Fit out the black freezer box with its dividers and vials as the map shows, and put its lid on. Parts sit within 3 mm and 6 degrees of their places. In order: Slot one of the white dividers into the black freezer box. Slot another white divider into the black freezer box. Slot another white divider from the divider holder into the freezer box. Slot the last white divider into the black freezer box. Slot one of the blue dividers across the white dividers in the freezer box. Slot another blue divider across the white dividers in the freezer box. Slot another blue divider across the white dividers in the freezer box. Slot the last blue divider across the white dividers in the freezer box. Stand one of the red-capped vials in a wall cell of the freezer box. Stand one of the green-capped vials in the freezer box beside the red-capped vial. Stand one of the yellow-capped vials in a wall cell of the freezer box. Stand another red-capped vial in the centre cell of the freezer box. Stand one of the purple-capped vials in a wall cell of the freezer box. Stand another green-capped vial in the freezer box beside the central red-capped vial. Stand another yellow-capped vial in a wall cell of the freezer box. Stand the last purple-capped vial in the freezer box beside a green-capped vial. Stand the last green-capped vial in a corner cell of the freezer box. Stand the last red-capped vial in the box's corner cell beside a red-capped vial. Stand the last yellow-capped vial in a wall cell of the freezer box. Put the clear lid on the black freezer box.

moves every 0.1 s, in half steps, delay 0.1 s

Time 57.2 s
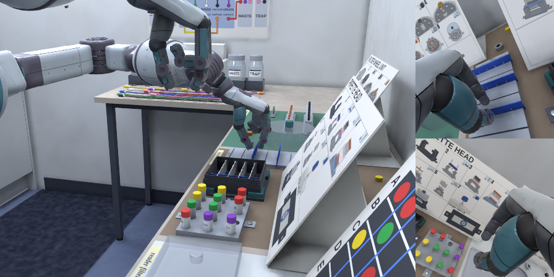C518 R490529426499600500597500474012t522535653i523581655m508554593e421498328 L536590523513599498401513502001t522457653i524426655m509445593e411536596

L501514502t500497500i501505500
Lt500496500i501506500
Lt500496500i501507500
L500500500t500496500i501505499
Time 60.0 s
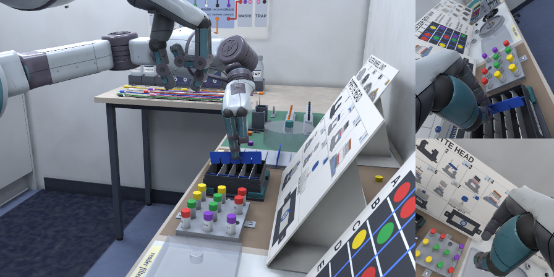C518 R490529426499600500597500474012t522535653i523581655m508554593e421498328 L519578475507599486503514599000t522452652i525436655m509444579e434530580

L502516499
L500514500
L500510500
L498508501500500503500
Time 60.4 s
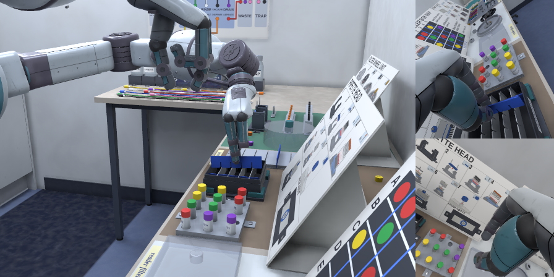C518 R490529426499600500597501474012t522535653i523581655m508554593e421498328 L520581475507599486504514599000t522452652i525436655m509444579e435531580

L500506500502500506500
L502510499502500509500
L504512499502500509500
L504516499502500509500
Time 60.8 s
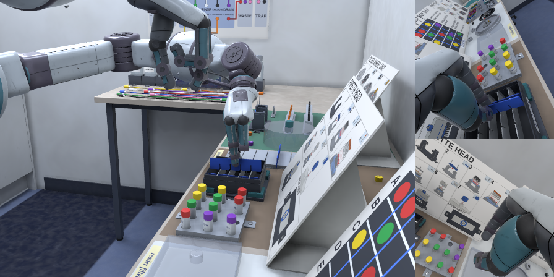C518 R490529426499600500597500474012t522535653i523581655m508554593e421498328 L520583475502599487504513599000t522452652i525436655m509444579e437531578

L504516499502500506500
L502518499
L500516500501500502500
L500514500
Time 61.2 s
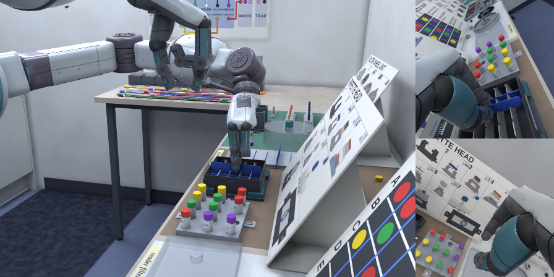C518 R490529426499600500597500474012t522535653i523581655m508554593e421498328 L520586475499599488503512599000t522452652i525436655m509444579e438532577

L500510500
L500508500t501493498i501507498
Lt500498499i500502499
Lt500501500i500500499
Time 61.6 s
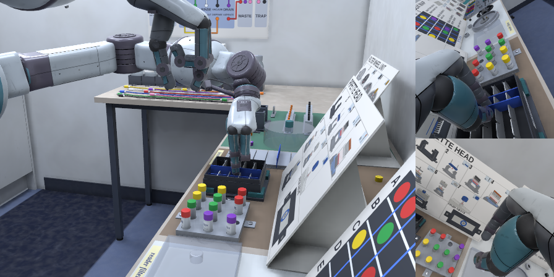C518 R490529426499600500597500474012t522535653i523581655m508554593e421498328 L520588475499599488503512599000t521453652i525435655m509444579e438532576

Li500499500
Li500499500
Lt500501500i500499500
Lt500502500i500499500
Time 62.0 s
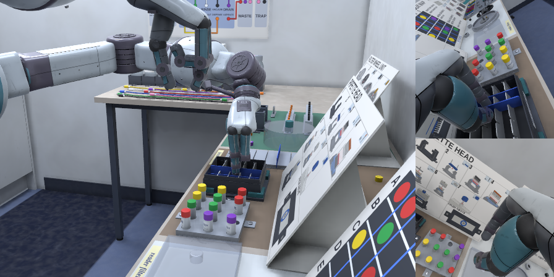C518 R490529426499600500597501474012t522535653i523581655m508554593e421498328 L520588475499599488503512599000t521454652i525434655m509444579e438532576

hold
Li500499500m500500501
Li499496500m500501506
Lt500500501m500500507
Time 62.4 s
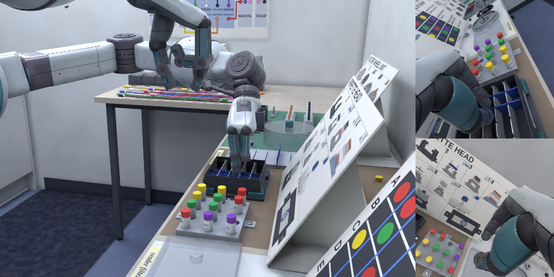C518 R490529426499600500597500474012t522535653i523581655m508554593e421498328 L520588475499599488503512599000t521456652i525432655m509445581e438532576

Lt500499501m500500507
Lm500500507
Li500499500m500501506
L500492500
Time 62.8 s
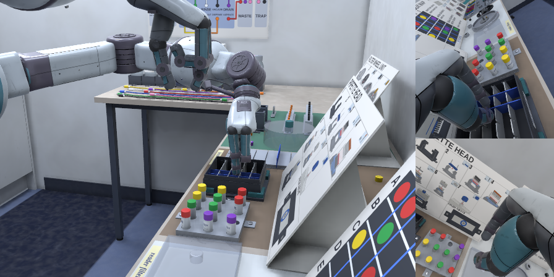C518 R490529426499600500597500474012t522535653i523581655m508554593e421498328 L520588475499599488503512599000t521455653i524429655m509445590e438532576

L502476499498498501500
L509458511497482500500t500502500i499498500m500500501
L523450530497456500500
L538460557500434500500t500502500i500499500e445492547
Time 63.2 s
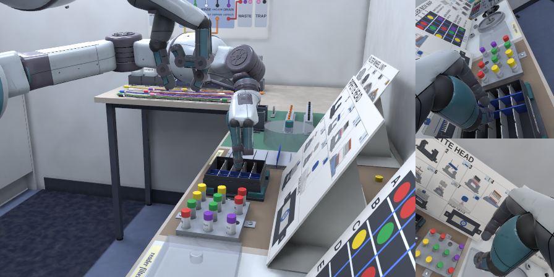C518 R490529426499600500597501474012t522535653i523581655m508554593e421498328 L521582476500599487495513599000t521456653i524427655m509446592e437531577

L552482576500422500500e447502545
L561500587500418500500
L567506590500418497500
L565508589500418497500
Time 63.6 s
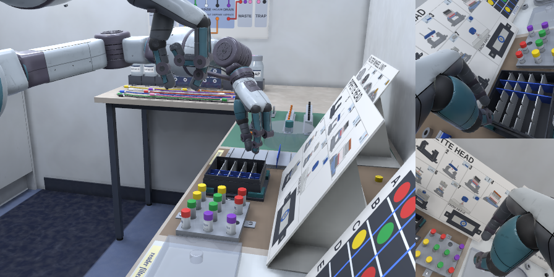C518 R490529426500600500597500474012t522535653i523581655m508554593e421497328 L532579491505599488446513583000t521457653i524427655m509446593e427530586

L565506589500418497500
L565506589500418497500
L564506587503418497500e500500500
L558514574503426497500e508498494
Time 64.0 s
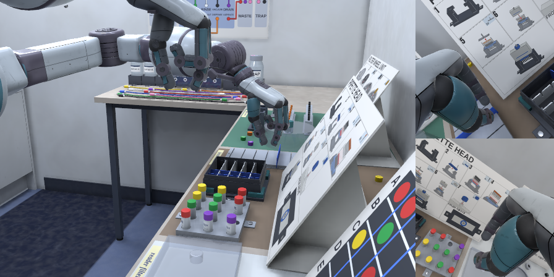C518 R490529426500600500597500474012t522535653i523581655m508554593e421498327 L545580509510599492410513541000t521457653i524427655m509446593e422528589

L543528553503440497500e515500490
L526530530503458497500
L509524513503474497500
L501518504503486497500
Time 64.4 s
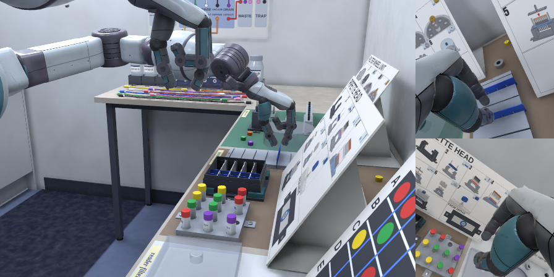C518 R490529426499600500597501474012t522535653i523581655m508554593e421498328 L553585519513599497401513504000t521457653i524427655m509446593e424528588

hold
hold
hold
hold
hold
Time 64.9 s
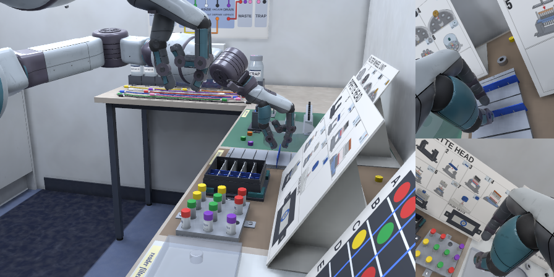C518 R490529426499600500597500474012t522535653i523581655m508554593e421498328 L553586519514599498401514502000t521457653i524427655m509446593e425528587

hold
hold
L499502498
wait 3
L501512502498500501500
L501526502
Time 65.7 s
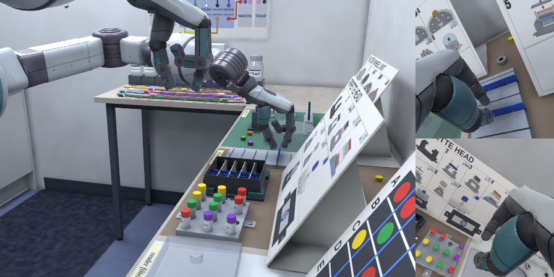C518 R490529426499600500597500474012t522535653i523581655m508554593e421498328 L553586519514599498401514502000t521457653i524427655m509446593e425528587

L501530502500500503500
L501522502t500497500i500502500
Lt500494500i500505500
hold
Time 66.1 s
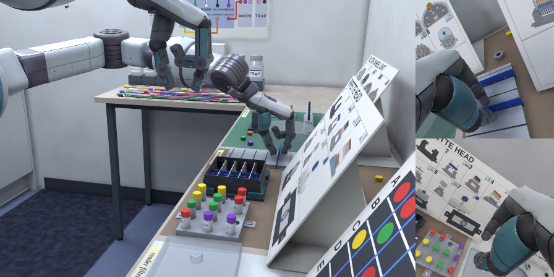C518 R490529426499600500597501474012t522535653i523581655m508554593e421498328 L553591519512599498401512502000t521456653i524428655m509446593e425529587

Lt501494500i501505500
L498496501t500498499i500502499
L500482500t501495498i501506498m500500498
L500462500500502500500t501491497i502509497m500501496
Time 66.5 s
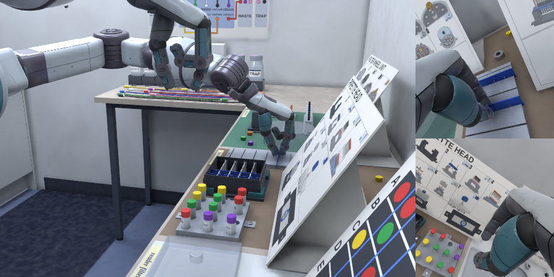C518 R490529426499600500597500474012t522535653i523581655m508554593e421498328 L553591519512599498401512502000t521451654i525432655m509446593e425529587

L498440494502518499500t501490497i502510497
L490428488502536499500m500500496
L470436468500558497500t501490497m500500496
L452454447502574496500m500500496e477510517
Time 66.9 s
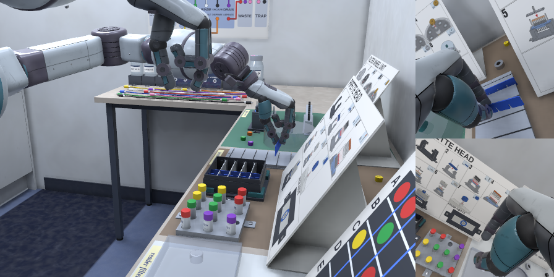C518 R490529426499600500597501474012t522535653i523581655m508554593e421498328 L551579518513599497403513518000t521450653i525433655m509446588e422527589

L439478429502584496500m500500496e488516510
L435492421502586496500
L433500418500586497500m500500496
L433502418502586499500
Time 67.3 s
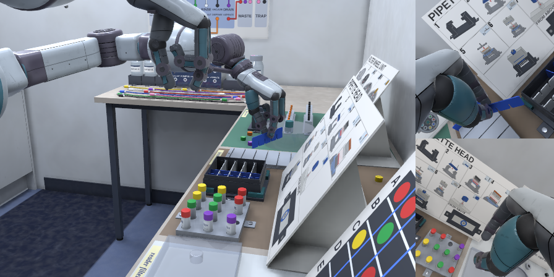C518 R490529426499600500597500474012t522535653i523581655m508554593e421498328 L541574505514599493423515562000t521450653i525433655m509446583e421529590

L433502418502586499500
L434502420502584499500m500499498e539502472
L443508430500572500500e541506471
L455512444500560500500e542508469
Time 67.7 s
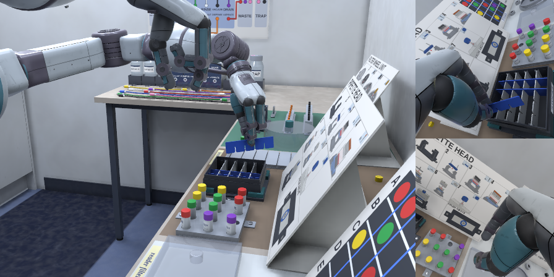C518 R490529426500600500597500474012t522535653i523581655m508554593e421498328 L528574489511599488471515594000t521450653i525433655m509446580e426529586

L474514467500540500500
L487518488501524502500
L496512498500510503500
hold
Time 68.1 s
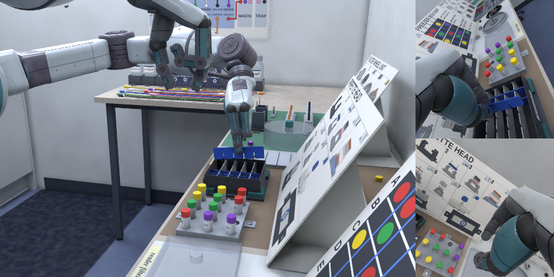C518 R490529426499600500597501474012t522535653i523581655m508554593e421498328 L521577482509599486501514599000t521450653i525433655m509445579e432530582

hold
hold
L500506500
L500514500501500502500
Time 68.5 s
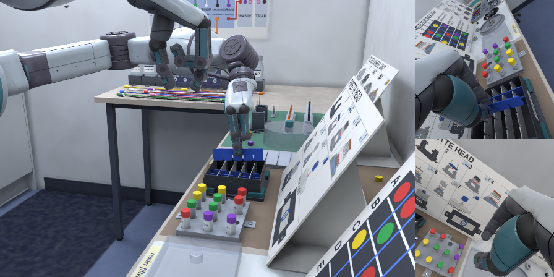C518 R490529426499600500597500474012t522535653i523581655m508554593e421498328 L521578481507599486502514599000t521450653i525433655m509445579e432530582

L500516500
L500514500
L500510500501500502500
L498508501501500504500
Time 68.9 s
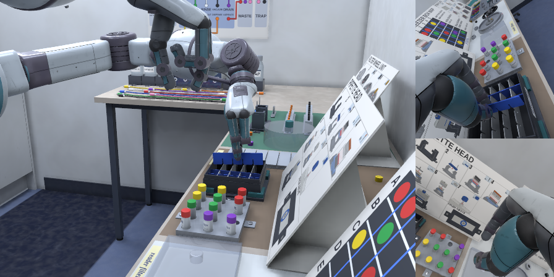C518 R490529426499600500597500474012t522535653i523581655m508554593e421498328 L521581482506599486502514599000t521450653i525433655m509445579e433531581

L500508500502500506500
L502510499501500507500
L504514499502500509500
L504518499502500509500
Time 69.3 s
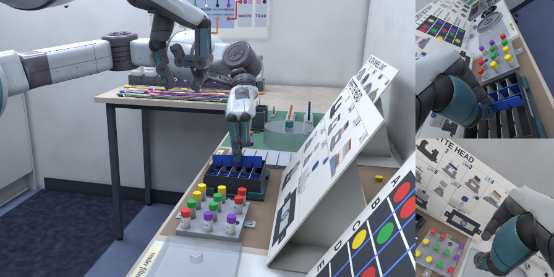C518 R490529426499600500597500474012t522535653i523581655m508554593e421498328 L521582481502599487502513599000t521450653i525433655m509445579e434531580

L503518497502500506500
L502516499
L500514500501498502500
L500514500
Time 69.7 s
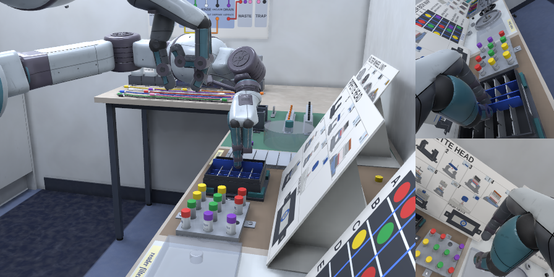C518 R490529426499600500597500474012t522535653i523581655m508554593e421498328 L522586481499599488501512599000t521450653i525433655m509445579e436531579

L500510500500500500500
L500506500t502493498i501507498m500499500
Lt500498499i500502499m500499500
L500502500t500501500i500499500m500501500
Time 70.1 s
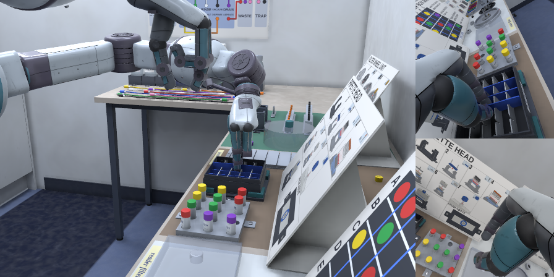C518 R490529426499600500597500474012t522535653i523581655m508554593e421498328 L522587481499599488501512599000t522450653i525433655m509444579e436531578

Lm500501500
Li500499500
Lt500501500
Lt500503500i500498500
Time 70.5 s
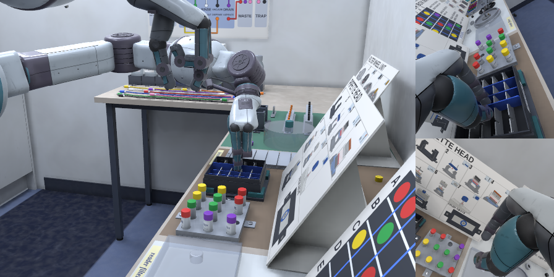C518 R490529426499600500597500474012t522535653i523581655m508554593e421498328 L522588481499599488501512599000t521452653i525431655m509445579e436531578

Li500498500
Lm500500502
Lt500501500i499499500m500500507
Lt500501500m500500507
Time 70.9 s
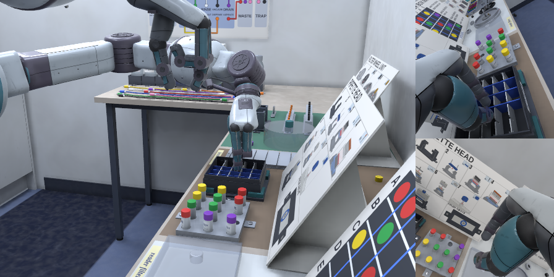C518 R490529426499600500597500474012t522535653i523581655m508554593e421498328 L522588481499599488501512599000t521454653i525429655m509445582e436531578

Lm500500508
Lm500500507
hold
hold
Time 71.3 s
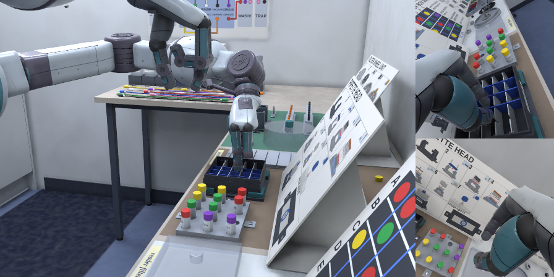C518 R490529426499600500597500474012t522535653i523581655m508554593e421498328 L521588481499599488501512599000t521455653i524429655m509446591e436531578

L501480502500498500500
L504462505498492501500t500502500i500498500
L521448522498470501500
L541452542500446500500i500498500m500500501
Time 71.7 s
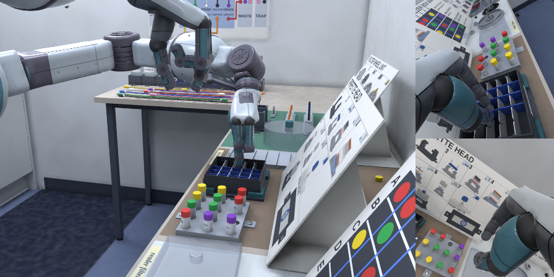C518 R490529426499600500597501474012t522535653i523581655m508554593e421498328 L522583482499599488497512599000t521456653i524428655m509445592e435530579

L565468563500428497500
L578488576500422497500
L584502580499420498500e470498523
L588504578499420498500e480496514
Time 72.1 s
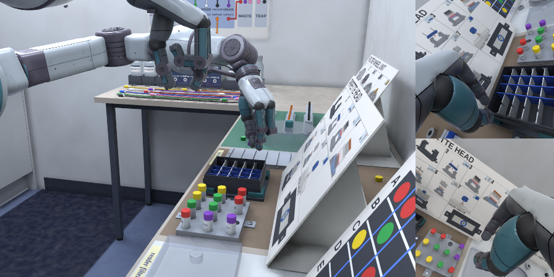C518 R490529426500600500597500474012t522535653i523581655m508554593e421498328 L538577497505599488445512582000t521457653i524427655m509445593e427527585

L591506572502420499500e496488501
L596506566503420497500e512478487
L601512556503420497500e529476473
L601516545502422496500
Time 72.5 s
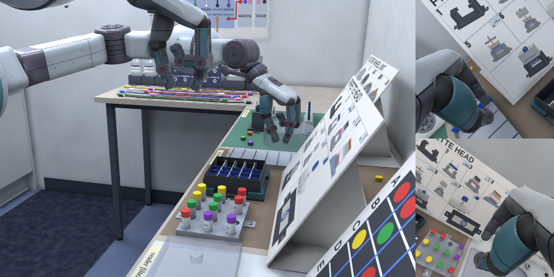C518 R490529426500600500597500474012t522535653i523581655m508554593e421498328 L554578509509599492413512547000t521457653i524427655m509445593e428525585

L583528529502434496500
L557536517505448496500
L528534511503466497500
L510524505503480497500
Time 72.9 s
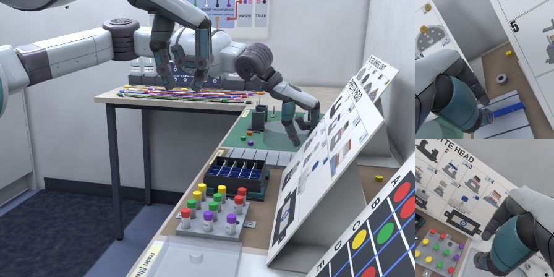C518 R490529426499600500597501474012t522535653i523581655m508554593e421498328 L569584515512599496401512506000t521457653i524427655m509445593e437521576

hold
L499506498
hold
hold
